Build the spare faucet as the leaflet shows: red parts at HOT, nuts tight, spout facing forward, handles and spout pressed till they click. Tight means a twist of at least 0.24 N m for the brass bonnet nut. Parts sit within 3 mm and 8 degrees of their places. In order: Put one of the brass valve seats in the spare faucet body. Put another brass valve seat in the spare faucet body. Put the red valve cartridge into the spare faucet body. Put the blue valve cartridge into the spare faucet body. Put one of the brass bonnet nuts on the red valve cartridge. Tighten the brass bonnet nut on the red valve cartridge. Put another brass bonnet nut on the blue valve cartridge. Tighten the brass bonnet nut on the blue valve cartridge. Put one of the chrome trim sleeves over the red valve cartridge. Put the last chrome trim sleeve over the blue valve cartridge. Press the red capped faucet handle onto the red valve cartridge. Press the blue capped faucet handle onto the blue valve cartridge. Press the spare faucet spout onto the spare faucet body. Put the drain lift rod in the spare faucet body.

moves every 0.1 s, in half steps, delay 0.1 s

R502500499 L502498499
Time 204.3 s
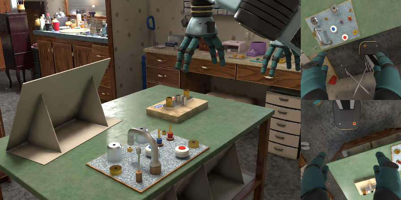C519 R612567523500600500413500451112t519434631i519566631m481566631r481434631e679523559 L536551478500600500587500549112t519566631i519434631m481434631r481566631e556510405

B504499499
B513495496
R503500503 L503500503 B526490493
B537486490
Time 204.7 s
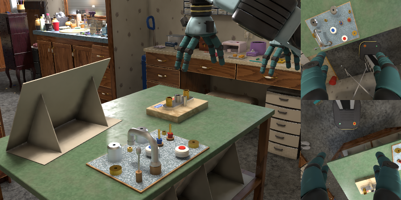C519 R612567525500600501413500451112t519434631i519566631m481566631r481434631e679523561 L536551481500600501588499548112t519566631i519434631m481434631r481566631e556510408

B545483488
B548481487
B548482487
B543484488
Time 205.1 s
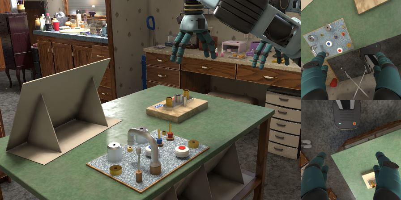C519 R612568553500600499411500455112t519434631i519566631m481566631r481434631e680523585 L534551512500600500589500545112t519566631i519434631m481434631r481566631e550510438

B535487491
B524490494
B512495497
hold
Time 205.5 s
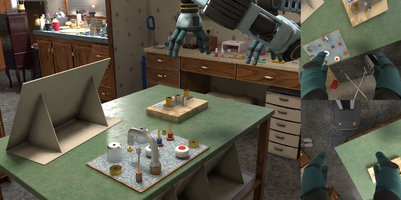C519 R612568566500600500410500457112t519434631i519566631m481566631r481434631e681523596 L533551526500600500590500543112t519566631i519434631m481434631r481566631e549510450

hold
hold
hold
hold
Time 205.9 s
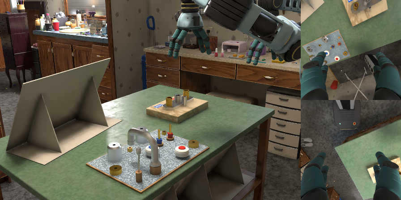C519 R612567564500600500410500457112t519434631i519566631m481566631r481434631e681523597 L533551525500600500590500543112t519566631i519434631m481434631r481566631e549510451

hold
hold
hold
hold
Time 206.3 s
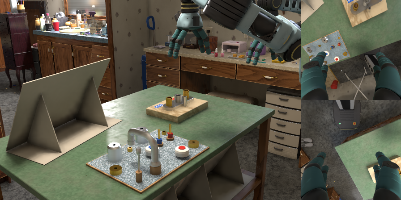C519 R612567565500600500410500457112t519434631i519566631m481566631r481434631e681523597 L533551526500600500590500543112t519566631i519434631m481434631r481566631e548510452

hold
hold
hold
L497502495500498500500
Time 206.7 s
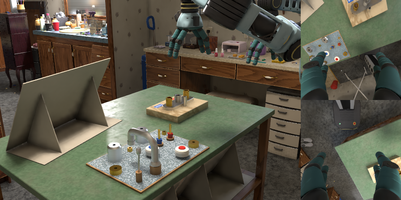C519 R612568565500600500410500457112t519434631i519566631m481566631r481434631e681523597 L533551526500600500590500543112t519566631i519434631m481434631r481566631e548510452

L487510493502496499500
L472522487504492499500e495524488
L459536484507490498500e493536486
L451552482507490496500e490550483
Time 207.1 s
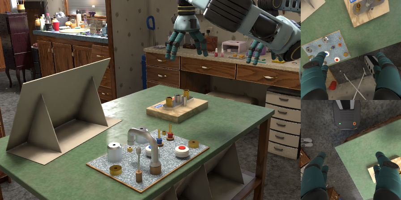C519 R612567565500600500410500457112t519434631i519566631m481566631r481434631e681523597 L529554524502600503588497546112t519566631i519434631m481434631r481566631e548513450

L445566482507490496500e489554487
L446580485505490497500e486560490
L449592489502492499500e484562496
L454600495500498498500e483562504
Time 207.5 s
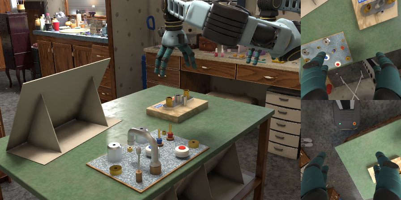C519 R612567565500600500410500457112t519434631i519566631m481566631r481434631e681523597 L520566521504600506586493551112t519566631i519434631m481434631r481566631e547520448

L462602503500502500500e480562514
L467598508497506503500e478556521
L474590512495508505500e480546524
L480580514492510506500e482536524
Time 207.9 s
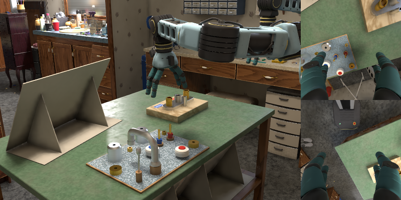C519 R612567565500600500410500457112t519434631i519566631m481566631r481434631e681523597 L512584522505600506586492550112t519566631i519434631m481434631r481566631e543531449

L485566513492512508500e484528523
Re496500499 L489552510494510509500e488522522
L492536506496508509500e492512517
L495520503497506505500e495506511
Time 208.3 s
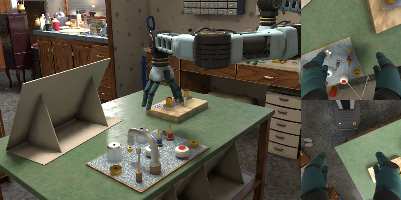C519 R612567565500600500410500457112t519434631i519566631m481566631r481434631e681523597 L509596524502600501589498545112t519566631i519434631m481434631r481566631e541537454

Le496502507
L502500500
hold
hold
hold
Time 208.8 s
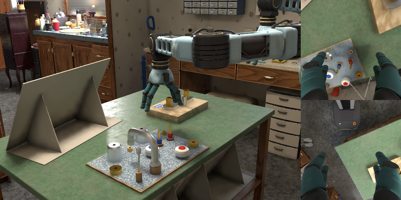C519 R612567565500600500410500457112t519434631i519566631m481566631r481434631e681523597 L508597524500600500590500543112t519566631i519434631m481434631r481566631e540537455

hold
hold
hold
L505496497
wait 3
L502524500500496500500
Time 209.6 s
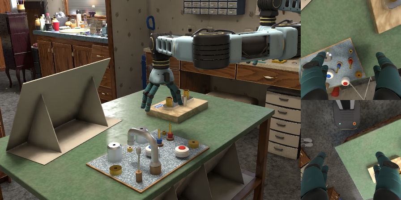C519 R612567565500600500410500457112t519434631i519566631m481566631r481434631e681523597 L509597524500600500590500543112t519566631i519434631m481434631r481566631e540537455

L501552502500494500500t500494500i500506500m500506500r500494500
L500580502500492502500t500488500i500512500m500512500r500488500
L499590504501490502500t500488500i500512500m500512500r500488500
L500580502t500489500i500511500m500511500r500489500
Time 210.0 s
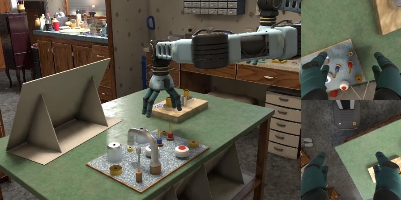C519 R612567565500600500410500457112t519434631i519566631m481566631r481434631e681523597 L508605525501600499589500546104t519560631i519439631m481439631r481561631e540538456

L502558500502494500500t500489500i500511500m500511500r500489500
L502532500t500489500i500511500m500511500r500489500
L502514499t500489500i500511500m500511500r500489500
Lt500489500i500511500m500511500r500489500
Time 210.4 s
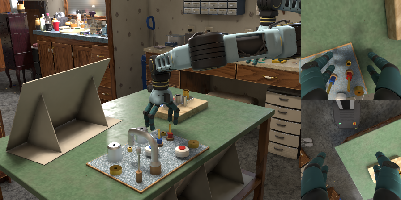C519 R612567565500600500410500457112t519434631i519566631m481566631r481434631e681523597 L508617525500600500587500550076t519545631i519453631m481453631r481547631e538539459

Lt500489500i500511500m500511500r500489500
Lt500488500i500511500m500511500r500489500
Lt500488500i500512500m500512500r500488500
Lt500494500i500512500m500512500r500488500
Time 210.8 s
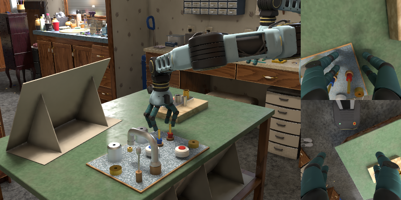C519 R612567565500600500410500457112t519434631i519566631m481566631r481434631e681523597 L508617525500600500587500550050t519531631i519465632m481465632r481534632e538539459

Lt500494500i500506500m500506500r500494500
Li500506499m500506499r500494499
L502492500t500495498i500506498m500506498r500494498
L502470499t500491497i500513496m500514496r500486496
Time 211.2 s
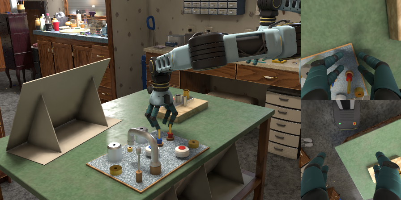C519 R612567565500600500410500457112t519434631i519566631m481566631r481434631e681523597 L508617525500600500587500550031t519523631i519475631m481475631r481525631e538539459

L502446499t500501500i500501500m500501500r500499500
L502424499t500503501
L502418499
L504432499
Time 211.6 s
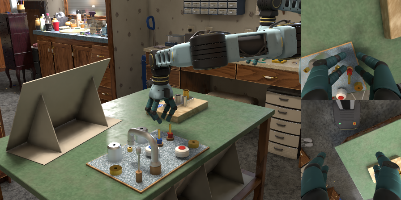C519 R612567565500600500410500457112t519434631i519566631m481566631r481434631e681523597 L508610525500600500587500550023t519520631i519481630m481481630r481519630e539538457

L502454500
L502474500
hold
hold
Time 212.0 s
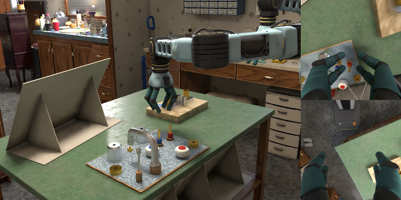C519 R612567565500600500410500457112t519434631i519566631m481566631r481434631e681523597 L508600525500600500587500550026t519521631i519479631m481479631r481521631e540537456

hold
L504482493500496500500
L503472480500490500500
L504482458500478500500
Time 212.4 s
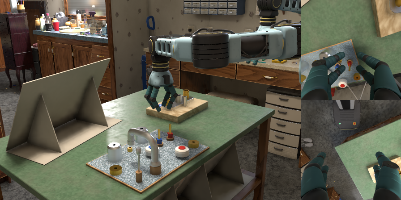C519 R612568565500600500410500457112t519434631i519566631m481566631r481434631e681523597 L508598524500600500586500552027t519521631i519479631m481479631r481521631e540537455

L504506435500466500500
L505534415500456500500
L502554408500452500500
L503566420500460500500
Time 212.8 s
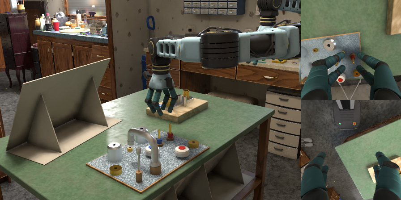C519 R612567565500600500410500457112t519434631i519566631m481566631r481434631e681523597 L508602511500600500571500571027t519521631i519479631m481479631r481521631e546535445

L504564441498470500500
L504552466
L502536484500492502500
L501518494
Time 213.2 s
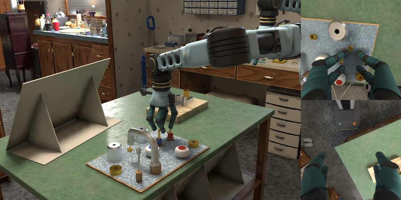C519 R612567565500600500410500457112t519434631i519566631m481566631r481434631e681523597 L508612504500600500561500579027t519521631i519479631m481479631r481521631e548534442

L502508499
L502502499500500500500
hold
L502498499
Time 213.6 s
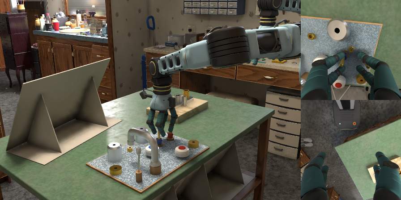C519 R612567565500600500410500457112t519434631i519566631m481566631r481434631e681523597 L508614503500600500560500580027t519521631i519479631m481479631r481521631e548534442

hold
hold
L502478499e503506495
L502466499
L502480500
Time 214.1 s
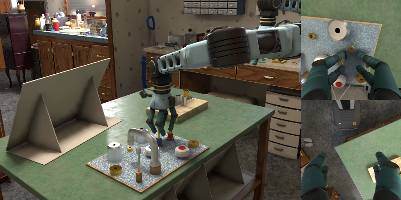C519 R612567565500600500410500457112t519434631i519566631m481566631r481434631e681523597 L508612503500600500560500580027t519521631i519479631m481479631r481521631e548534442

L502506500
L501516502
L502512500
hold
